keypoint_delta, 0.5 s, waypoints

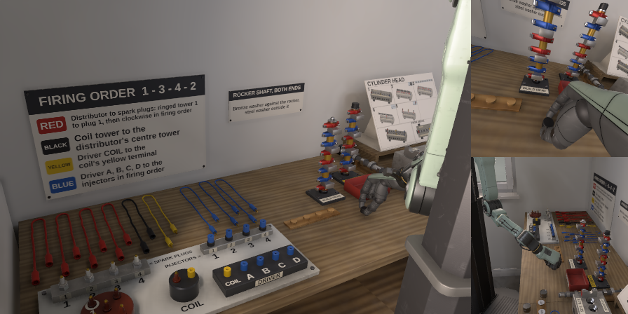R 443 673 1099, -34 94 -3, -11 0 99, 9, tips 20 37 148, 21 77 149, 8 53 77, -13 50 69. Base. Camera 1501, 1 41 91, 100 -2 0

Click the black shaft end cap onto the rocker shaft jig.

R493399517500500504500500487t501509497i501491498m500500499r500501498 B500500500
